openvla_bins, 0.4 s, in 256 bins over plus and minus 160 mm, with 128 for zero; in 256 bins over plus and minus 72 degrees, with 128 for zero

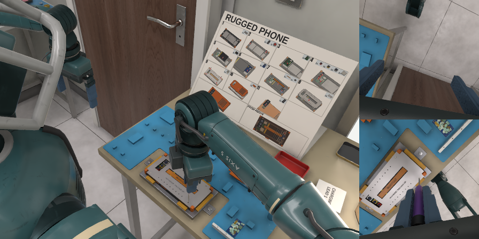R 23 139 658, -3 73 68, 24 67 -71, 14. L -279 -68 815, -4 73 68, -84 -39 37, 110. Base. Camera 1495, 3 -73 -68

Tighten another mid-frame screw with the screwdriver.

128 131 130 129 105 107 0 128 128 128 128 128 128 255 128 128 128
